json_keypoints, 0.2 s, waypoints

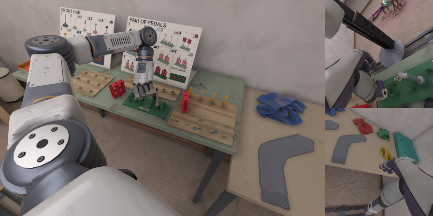R 425 -440 254, 0 0 -100, 100 0 0, 96, tips 15 -12 123, 21 106 124, 4 106 125, -13 107 122, -28 104 102. L 397 485 90, 9 -15 -98, 84 54 0, 16, tips 17 -25 107, 17 -69 108, 6 -43 74, -10 -40 66, -21 -39 59. Base. Head 47 46. Camera 104 59 535, 47 51 -72, 74 -68 0
{"right": {"points": [425.1, -440.2, 374.1, 367.1, -440.2, 254.1, 483.1, -440.2, 254.1], "thumb": [15.0, -12.0, 123.1], "index": [21.1, 105.6, 124.2], "middle": [4.0, 106.3, 125.3], "ring": [-12.5, 106.7, 121.6], "little": [-28.1, 104.4, 102.2]}, "left": {"points": [385.4, 503.0, 208.1, 411.5, 495.0, 89.9, 381.6, 475.7, 90.0], "thumb": [16.9, -25.3, 106.8], "index": [17.2, -68.8, 108.2], "middle": [6.5, -43.1, 73.9], "ring": [-9.8, -40.4, 65.9], "little": [-21.4, -38.8, 59.3]}, "base": [0.0, 0.0, 0.000], "head": [0.828, 0.800]}

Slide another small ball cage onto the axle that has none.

{"right": {"points": [425.4, -440.1, 374.0, 367.4, -440.2, 254.0, 483.4, -440.1, 254.0], "thumb": [14.9, -12.0, 123.1]}, "left": {"points": [385.1, 513.3, 159.3, 409.0, 494.4, 41.9, 375.3, 484.3, 41.9], "thumb": [17.8, -25.4, 107.7], "index": [16.4, -69.3, 108.1], "middle": [6.5, -43.1, 74.0], "ring": [-9.8, -40.4, 66.1], "little": [-21.2, -38.7, 58.6]}, "base": [-0.1, 0.0, 0.000], "head": [0.822, 0.800]}
